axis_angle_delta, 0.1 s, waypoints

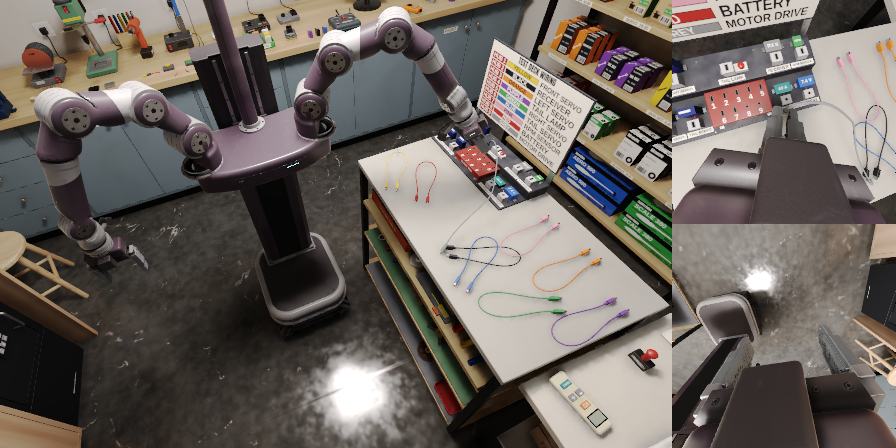R 238 -499 121, 0 0 -100, 0 -100 0, 94. L 299 684 180, 27 52 -81, 89 -45 1, 10. Base. Camera 1008 -71 978, -60 18 -78, 38 92 -8

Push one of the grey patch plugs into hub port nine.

right position: 0.0 -0.1 0.0; rotation: -0.89 -0.44 -0.10 0.1
left position: -3.2 4.0 -8.5; rotation: 0.60 0.55 -0.58 2.2; gripper: 0.0
base: 0.0 0.0 0.0
